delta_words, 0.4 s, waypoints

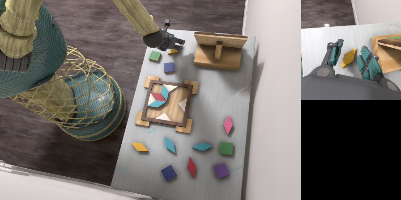R -51 1016 716, 33 83 44, 80 0 -60, 53. Camera 1077, -15 91 38, 99 17 0

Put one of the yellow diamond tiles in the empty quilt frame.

R right 1 down 16 near 3 cw 1
